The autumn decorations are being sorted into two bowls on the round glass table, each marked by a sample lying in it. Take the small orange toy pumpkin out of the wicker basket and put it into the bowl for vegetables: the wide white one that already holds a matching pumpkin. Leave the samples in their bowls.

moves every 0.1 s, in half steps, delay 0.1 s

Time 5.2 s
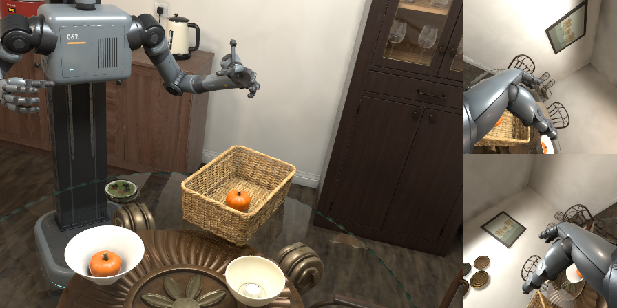C529 R393619522599490502501489401096t517487622i529606624m506607625r482607621e300670608 L520622597456493410410493544096t517513622i529394624m506393625r482393621e464670704

hold
R500504500 L500504500
R500518500e500518500 L500518500e500518500
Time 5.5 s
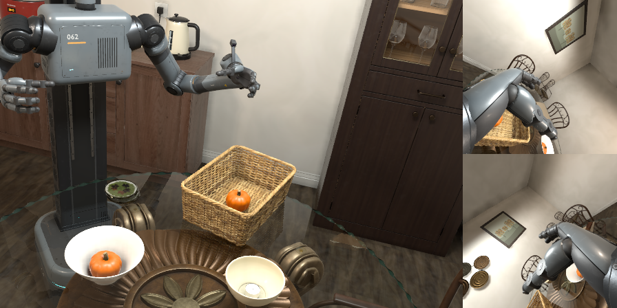C529 R393619522599490502501489401096t517487622i529606624m506607625r482607621e300670608 L520623597456493410410493544096t517513622i529394624m506393625r482393621e464671704

R500534500e498536499 L500534500e500536500
R500548500e502546501 L500548500e498546499
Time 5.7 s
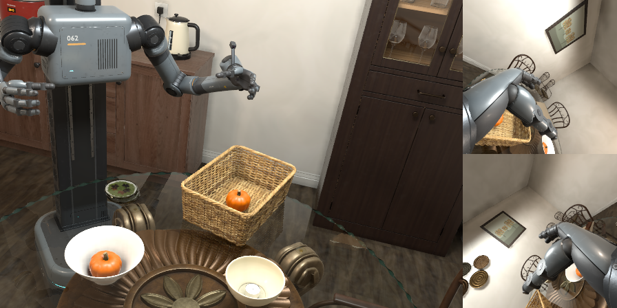C529 R393623522599490502501489401096t517487622i529606624m506607625r482607621e301674608 L520627597456493410410493544096t517513622i529394624m506393625r482393621e464674704

R500554500e508550509 L500554500e493546499
R500550500e508548507 L500550500e496544499
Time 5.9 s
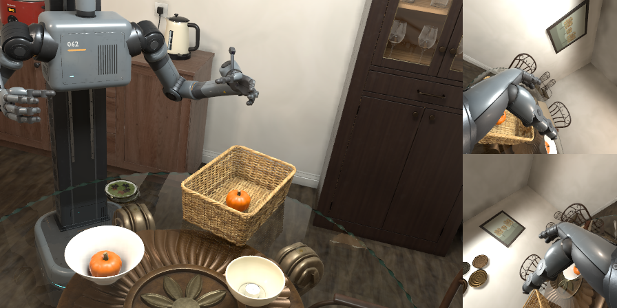C529 R393628522599490502501489401096t517487622i529606624m506607625r482607621e301679609 L520632597456493410410493544096t517513622i529394624m506393625r482393621e463679704

R500540500e500542500 L500540500e500542500
R500538500e497540497 L500538500e503540500
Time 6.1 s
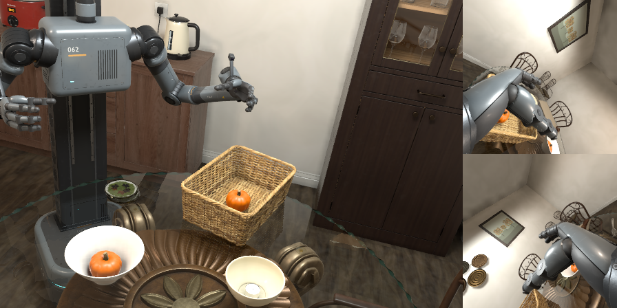C529 R393633522599490502501489401096t517487622i529606624m506607625r482607621e302684609 L520637597456493410410493544096t517513622i529394624m506393625r482393621e463684703

R500536500e495538496 L500536500e504540501
R500526500e491532489 L500526500e509534502
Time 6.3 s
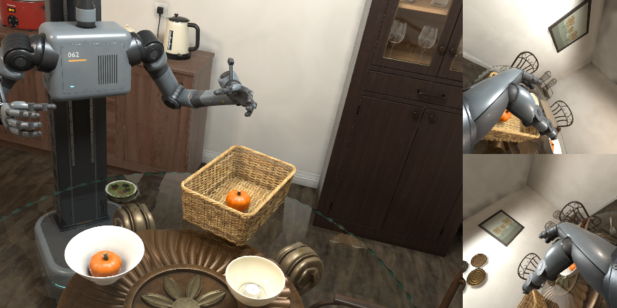C529 R393637522599490502501489401096t517487622i529606624m506607625r482607621e301688609 L520641597456493410410493544096t517513622i529394624m506393625r482393621e463688704

hold
hold
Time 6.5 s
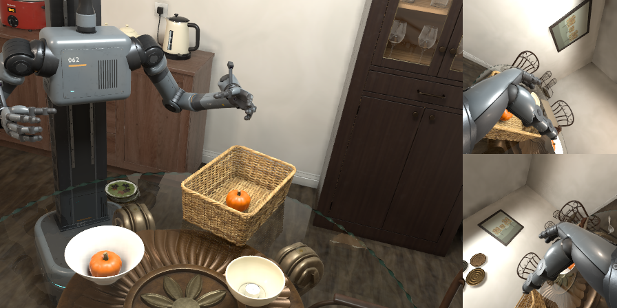C529 R393639522599490502501489401096t517487622i529606624m506607625r482607621e300690608 L520643597456493410411493544096t517513622i529394624m506393625r482393621e464691704

hold
hold
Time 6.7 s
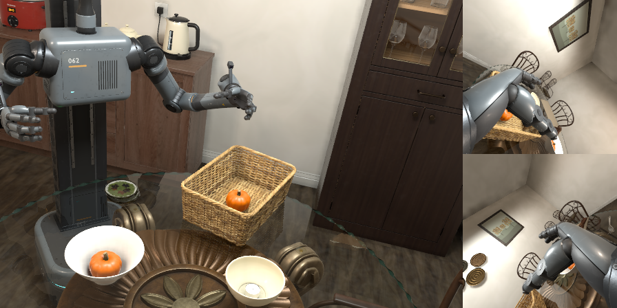C529 R393638522599490502501489401096t517487622i529606624m506607625r482607621e300690608 L520642597456493410410493544096t517513622i529394624m506393625r482393621e464690704

hold
L502510483507500495500
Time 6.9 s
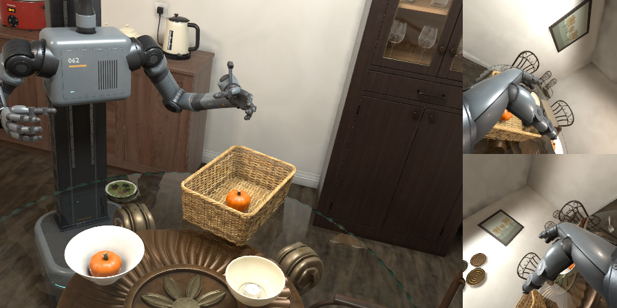C529 R393638522599490502501489401096t517487622i529606624m506607625r482607621e300690608 L520642597456493410410493544096t517513622i529394624m506393625r482393621e464690704

L505520467516502490500
L508530451524504484500
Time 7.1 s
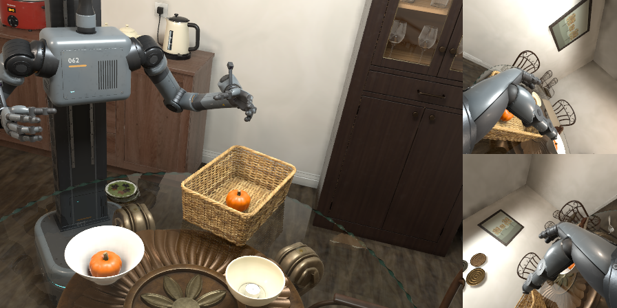C529 R393638522599490502501489401096t517487622i529606624m506607625r482607621e300690608 L520645594456499410411494544096t517513622i529394624m506393625r482393621e468689704

L513536442528504482500
L513540440530502481500
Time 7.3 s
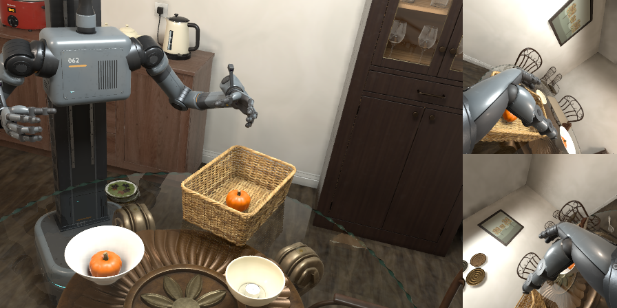C529 R393638522599490502501489401096t517487622i529606624m506607625r482607621e300690608 L522649588454512412411495545096t517513622i529394623m506393625r482393621e474685703

L513540442531502479500
L514538444533504481500
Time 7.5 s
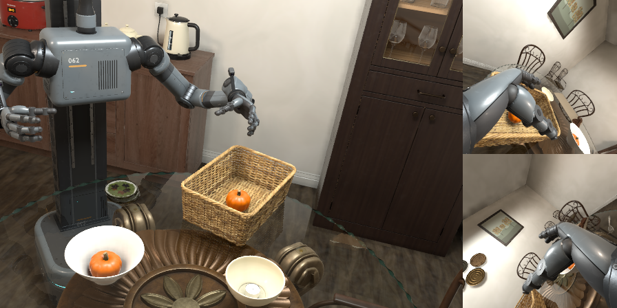C529 R393638522599490502501489401096t517487622i529606624m506607625r482607621e300690608 L523654581455525414411496546096t517513622i529394623m506393625r482393621e481681701

L516538445533504481500
L518540449531502479500
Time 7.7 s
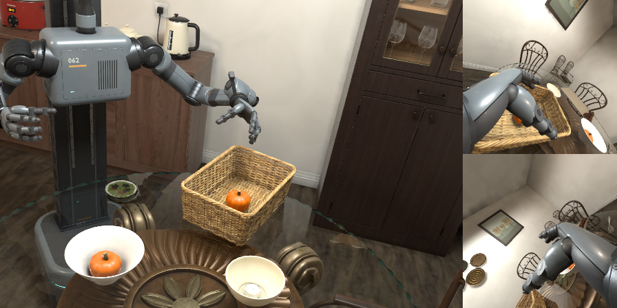C529 R393638522599490502501489401096t517487622i529606624m506607625r482607621e300690608 L525658576455538419412497547096t517513622i529394623m506393625r482393621e488676698

L518542452531502479500e547466464
L519540453530504481500
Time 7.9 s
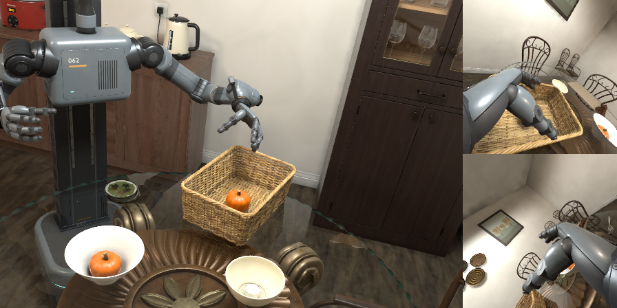C529 R393638522599490502501489401096t517487622i529606624m506607625r482607621e300690608 L527664571458550425412498548096t517513622i529394623m506393625r482393621e493672695

L522540456530504481500
L524542457531502479500
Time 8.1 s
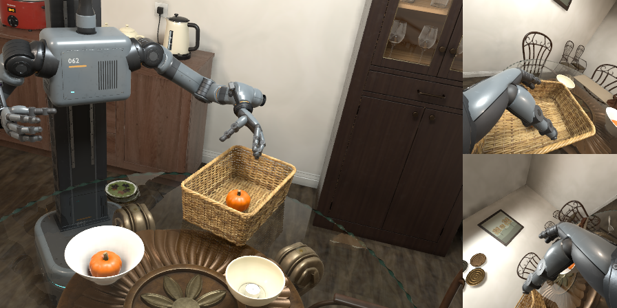C529 R393638522599490502501489401096t517487622i529606624m506607625r482607621e300690608 L530668566460561432413499549096t517513622i529394623m506393625r482393621e497669690

L524544460531502479500
L526548464531504479500
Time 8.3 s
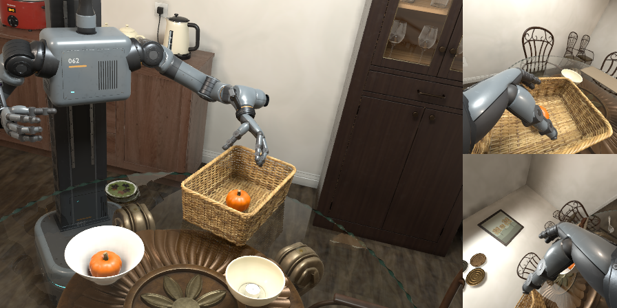C529 R393638522599490502501489401096t517487622i529606624m506607625r482607621e300690608 L533674562465571440413499550096t517513622i529394623m506393625r482393621e501665684

L525552471530504481500
L519550482524502484500
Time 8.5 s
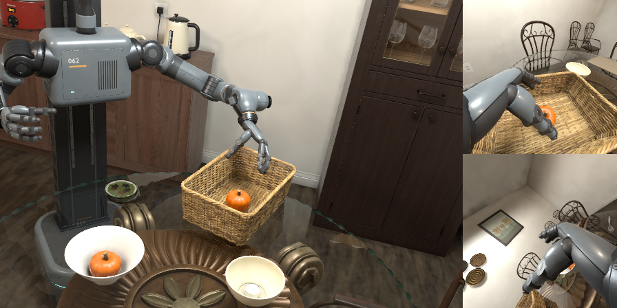C529 R393638522599490502501489401096t517487622i529606624m506607625r482607621e300690608 L536680559469580449414499551096t517513622i529394623m506393625r482393621e504663679

L512542492519502487500
L506524500509500492500e499502489
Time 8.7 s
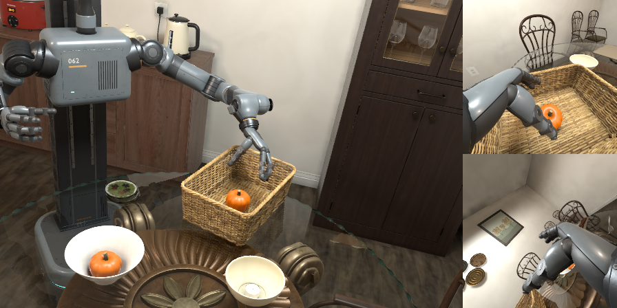C529 R393638522599490502501489401096t517487622i529606624m506607625r482607621e300690608 L537684558472585455415500552096t517513622i529394623m506393625r482393621e505662677

L502508501503500497500
hold
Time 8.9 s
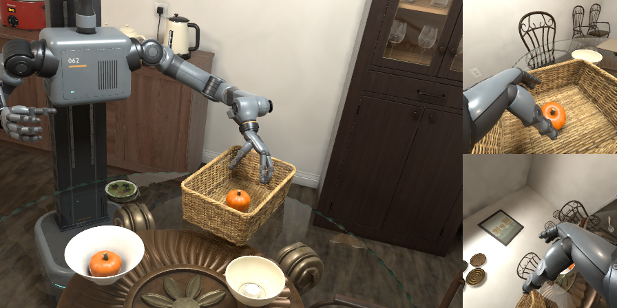C529 R393638522599490502501489401096t517487622i529606624m506607625r482607621e300690608 L538685559474586456415500552096t517513622i529394623m506393625r482393621e504662676

hold
L495520493
